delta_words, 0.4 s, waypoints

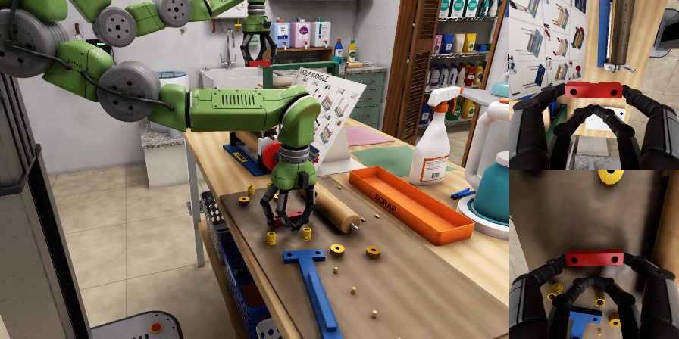R 78 417 660, 0 100 0, 94 0 35, 74, tips 18 -44 146, 18 46 147, -18 4 147, -18 -6 146. L 6 140 1263, 0 100 0, -91 0 -41, 74, tips 18 44 146, 18 -46 147, -18 -5 147, -18 5 147. Base. Camera 443, -1 40 91, 100 1 0

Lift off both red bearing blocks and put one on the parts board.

R left 1 tipaway 0 open 3t500498500i500502500m500502500r500498500 L right 0 close 15t500480497i500530495m500528483r500472484 B500500500
